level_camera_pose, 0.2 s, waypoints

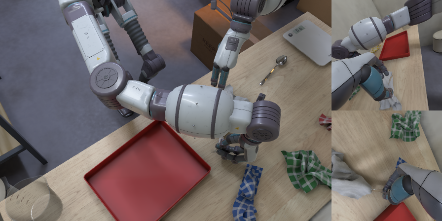R 189 897 372, -65 72 23, 62 68 -39, 0, tips 22 47 153, 28 65 154, 6 59 150. L 182 789 593, 0 100 0, 32 0 95, 44, tips 21 -25 153, 29 -90 154, 6 -90 155. Base. Camera 1790, 0 87 50, 100 0 0
R547724343435572523562568461000t500500500i500500500m500500500 L546697398500600500532500595044t500500500i500500500m500500500 B500500500

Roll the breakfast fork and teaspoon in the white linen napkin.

R547724343431568524557572461000t505530487i500485493m501486491 L545696399500600500528500596044
